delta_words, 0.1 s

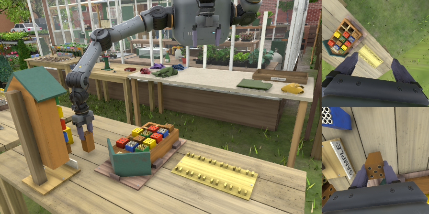R -403 543 992, 0 100 0, 56 1 83, 43. L 205 130 1077, 0 100 0, 100 0 5, 94. Base. Camera 657, -2 38 93, 100 5 0

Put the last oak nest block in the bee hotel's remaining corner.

R right 36 up 31 away 14 tipaway 0 close 10 L right 0 B500500500
